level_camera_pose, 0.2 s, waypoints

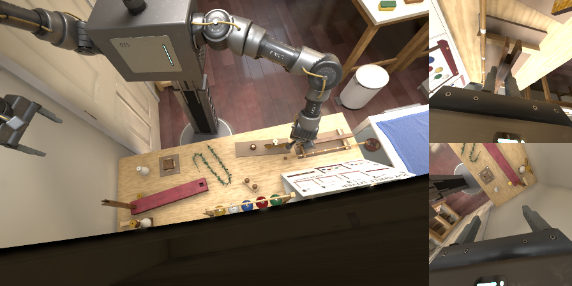R -533 449 231, 0 100 0, -20 0 -98, 92. L 362 1037 397, 48 87 8, -16 0 99, 19. Base. Camera 1104, -13 92 38, 99 14 0
R367612308500600500480500402092 L591759349548587508484500599019 B500500500

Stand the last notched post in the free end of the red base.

L584749348542591506485500599000
